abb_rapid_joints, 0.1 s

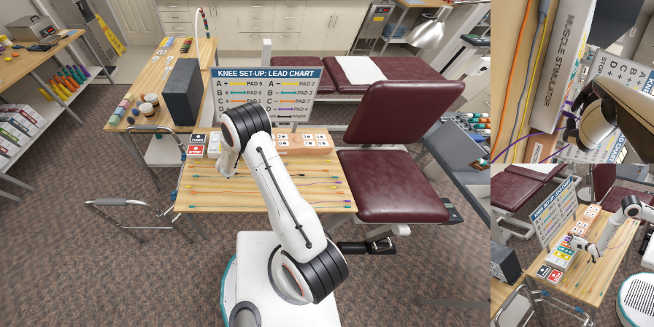R joints -30 53 108 77 -75 -70, 708 112 91, 48 -80 -36, 86 50 4, 5, tips 24 48 155, 25 86 157, 9 62 104, -14 59 91, -31 56 83. Torso joints 567. Base. Head 0 54. Camera 15 158 864, 58 0 -81, 0 -100 0
MoveAbsJ [-30.4,53.1,107.9,77.4,-74.6,-70.4], vmax, fine, tool0;
g_MoveTo 5.2;
Set_thumb [23.9,47.5,155.0];
Set_index [25.1,86.4,157.1];
Set_middle [9.3,61.7,103.6];
Set_ring [-14.4,58.6,91.1];
Set_little [-30.7,55.7,82.8];
Set_torso [567.5];
Set_base [0.0,0.0,0.0];
Set_head [0.1,54.5];

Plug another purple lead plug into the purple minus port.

MoveAbsJ [-30.0,51.0,109.2,76.5,-73.4,-69.4], vmax, fine, tool0;
g_MoveTo 5.0;
Set_thumb [24.0,47.6,155.0];
Set_index [24.7,86.3,156.9];
Set_middle [8.3,61.5,105.1];
Set_ring [-13.8,58.1,92.5];
Set_little [-29.7,55.7,84.8];
